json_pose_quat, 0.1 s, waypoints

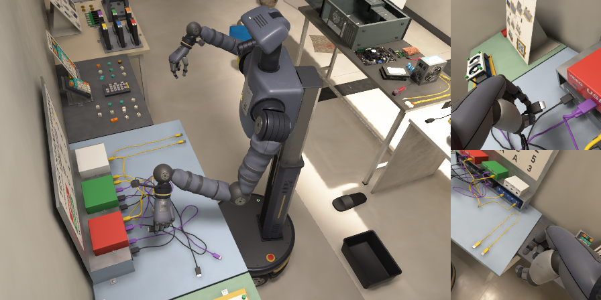R 366 -397 289, -7 18 -98, 90 43 1, 12, tips 15 27 125, 15 66 126, 6 43 74, -10 40 66, -21 39 59. L 495 357 141, 22 3 -98, 15 -99 0, 6, tips 15 -31 125, 18 -60 127, 7 -45 63, -10 -43 56, -22 -42 51. Base. Camera 391 1131 1423, -12 -66 -74, -99 12 5
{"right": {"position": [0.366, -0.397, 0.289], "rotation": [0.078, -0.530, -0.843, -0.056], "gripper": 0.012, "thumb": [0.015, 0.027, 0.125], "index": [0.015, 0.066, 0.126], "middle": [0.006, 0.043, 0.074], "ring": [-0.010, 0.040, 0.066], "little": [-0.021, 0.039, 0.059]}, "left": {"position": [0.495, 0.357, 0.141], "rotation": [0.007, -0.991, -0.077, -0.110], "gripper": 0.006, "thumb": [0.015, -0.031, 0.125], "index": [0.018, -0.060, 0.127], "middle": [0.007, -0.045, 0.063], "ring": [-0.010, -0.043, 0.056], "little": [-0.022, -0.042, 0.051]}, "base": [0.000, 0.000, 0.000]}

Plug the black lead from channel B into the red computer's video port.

{"right": {"index": [0.014, 0.067, 0.126], "middle": [0.006, 0.044, 0.074], "ring": [-0.010, 0.041, 0.066]}, "left": {"position": [0.520, 0.364, 0.136], "rotation": [0.018, -0.985, -0.114, -0.127], "gripper": 0.000, "thumb": [0.017, -0.051, 0.118], "index": [0.019, -0.040, 0.118], "middle": [0.007, -0.044, 0.063], "little": [-0.021, -0.042, 0.051]}, "base": [0.000, 0.000, -0.001]}
